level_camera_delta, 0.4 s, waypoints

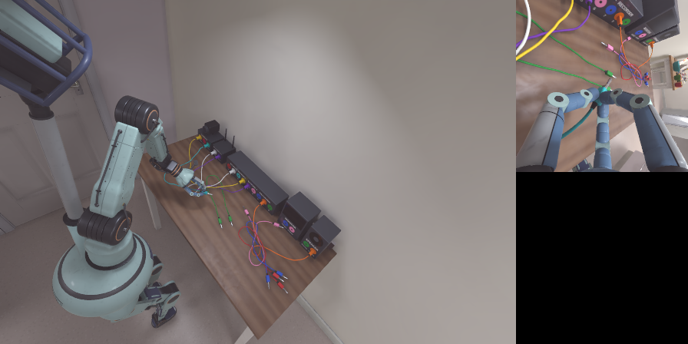R -103 964 733, 79 59 -15, 12 -39 -91, 6, tips 0 -14 145, 5 2 141, -12 8 146. Base. Camera 1889, 13 72 68, 98 -18 0

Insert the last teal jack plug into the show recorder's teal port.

R542477555499467495494t500516491i494497497m518482484 B500500500
